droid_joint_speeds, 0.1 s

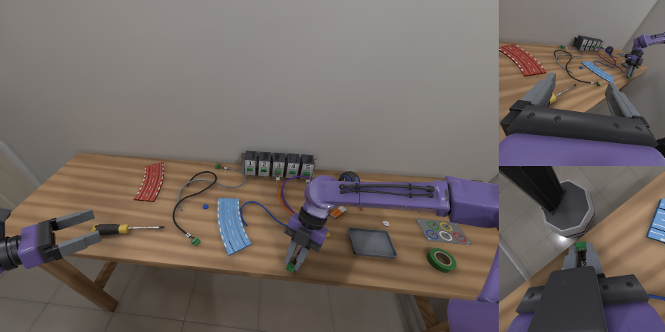R joints 113 68 48 120 -38 -78 -71, 353 -208 832, -32 38 -87, 77 64 0, 19. L joints 137 65 9 98 46 -62 81, 529 280 941, 38 -90 -22, -89 -42 19, 94. Torso joints 692. Base. Camera 131 -22 1415, 72 -20 -67, -27 -96 0

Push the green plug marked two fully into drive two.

[0.01, 0.01, -0.01, 0.02, -0.02, 0.02, 0.00, 1.00, 0.02, 0.00, -0.01, 0.02, -0.01, 0.02, 0.00, 0.00, 0.000, 0.000, 0.000, 0.00]
